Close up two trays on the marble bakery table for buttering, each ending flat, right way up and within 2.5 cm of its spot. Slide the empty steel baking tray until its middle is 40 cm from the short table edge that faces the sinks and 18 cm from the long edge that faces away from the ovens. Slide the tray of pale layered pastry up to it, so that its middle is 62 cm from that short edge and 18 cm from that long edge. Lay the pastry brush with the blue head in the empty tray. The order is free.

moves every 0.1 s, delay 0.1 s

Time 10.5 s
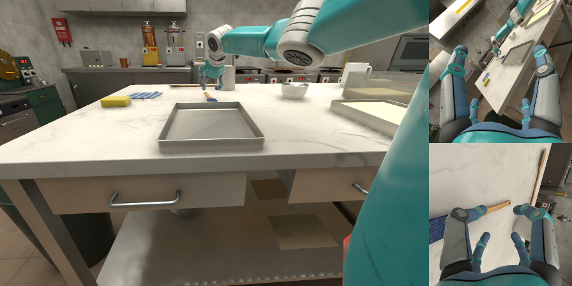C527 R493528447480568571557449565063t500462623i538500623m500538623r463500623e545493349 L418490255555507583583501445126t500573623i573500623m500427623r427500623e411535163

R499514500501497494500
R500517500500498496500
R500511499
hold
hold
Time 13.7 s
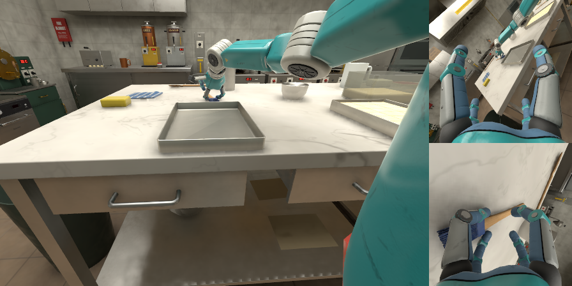C527 R494537443482568571550444566049t500469624i532500623m500532623r468500623e547499347 L418489255555507583583501445126t500573623i573500623m500427623r427500623e411535163

R501501500t500507500i495500500m500495500r506500500
Rt500507499i495500500m500495500
R501502500t500508499i495500500m500495500r507500499
R501502500t500509499i495500500m500495500r508500499
R501502500i495500500m500495500
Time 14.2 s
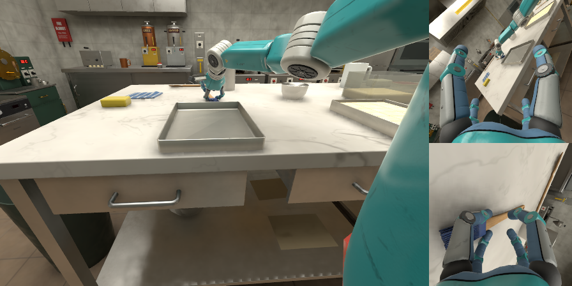C527 R494538444482568571550444566038t500473625i524500623m500524623r470500624e547499347 L418489255555506583583501445126t500573623i573500623m500427623r427500623e411535164

R501503500t500510498i495500500m500495500
Rt500511498i495500500m500495500r509500499
Ri494500500m500494500
R502503500t500511498i494500500m500494500
R502503499500500500500t500512497i494500499m500494499r506500498
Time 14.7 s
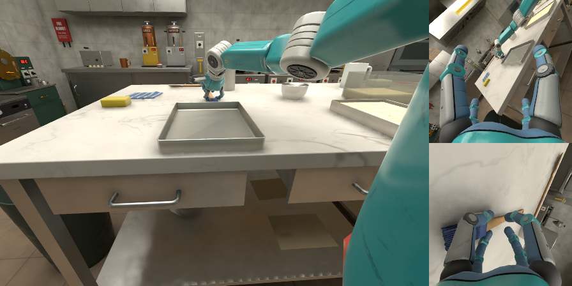C527 R493538444482568571550444566029t500476626i518500623m500518623r469500625e547499347 L418489255555506583583501445126t500573623i573500623m500427623r427500623e411535164

Rt500512497i494500500m500494500
Rt500513497i494500500m500495500
Rt500512497i495500500m500495500r505500498
Rt500512497i494500499m500494499r505500498
Rt500512497i494500500m500494500r504500499
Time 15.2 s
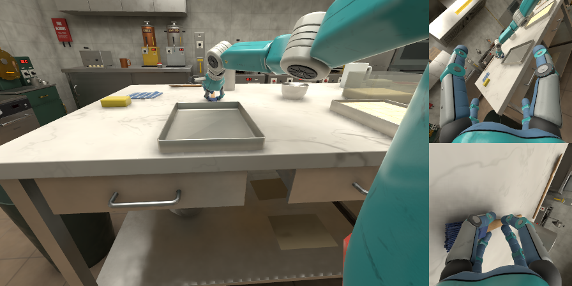C527 R493538444482567572549443566016t500481626i510500624m500510624r466500625e547499347 L418489255555506583583501445126t500573623i573500623m500427623r427500623e411535164

Rt500512497i494500500m500494500r503500499
Rt500511497r503500499
Rt500511497r503500499
Rt500507496i490500495m500491495r507500498
Rt500511493i482500489m500482489r514500496
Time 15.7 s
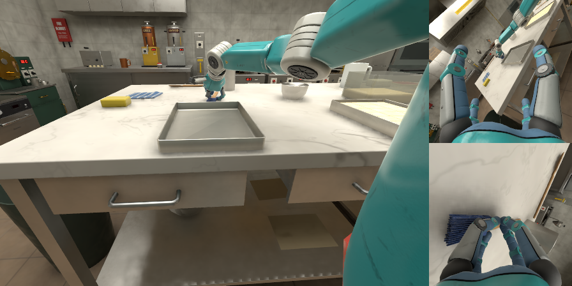C527 R494539443483568571549443566001t500493624i507500625m500507625r468500623e547499347 L418489255555507583583501445126t500573623i573500623m500427623r427500623e411535163

Rt500516489i474500482m500474482r522500492
R500499500t500516490i471500482m500472483r521500492
R500497500t500504496i485500491m500486492r510500496
R500495500t500485501i511500499m500513500r494500502
R499493500t500470502i528500498m500529499r484500503
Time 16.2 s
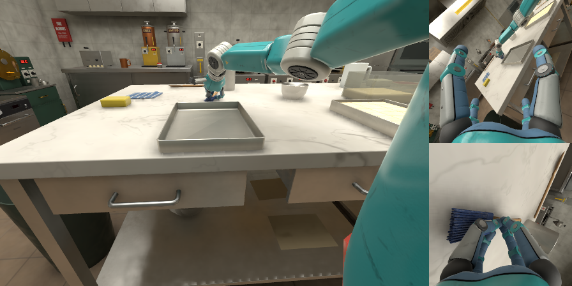C527 R494539444482568571550444566000t500495622i506500626m500505625r479500620e547499347 L418489255555506583583501445126t500573623i573500623m500427623r427500623e411535164

R500491499m500533499r481500503
R501491499t500476501i525500499r487500502
R501494499t500481500
R500496501500502500500t500483499
R500497501501504500500t500486500
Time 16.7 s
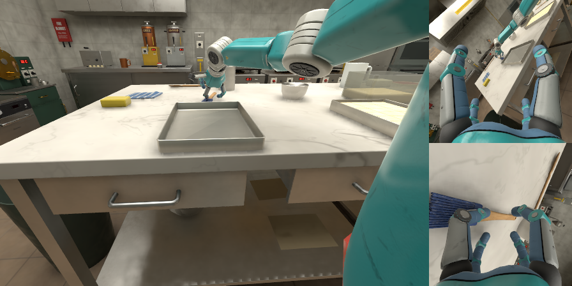C527 R494535444483568571550444566060t500464622i536500623m500537624r462500623e547498348 L418489255555507583583501445126t500573623i573500623m500427623r427500623e411535163

R501497502502505500500t500489500
R501498502502505500500
R501499503502506500500
R501499504502506500500t500496501e493495500
R502499504502506500500t500499501e493494501
